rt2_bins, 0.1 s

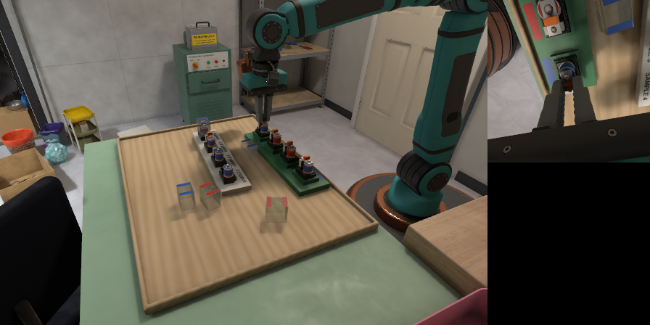R 679 79 923, 0 0 -100, 96 29 0, 12. Camera 816 833 1263, -9 -84 -54, -99 11 0

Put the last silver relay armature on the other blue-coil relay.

0 128 128 128 128 128 128 237
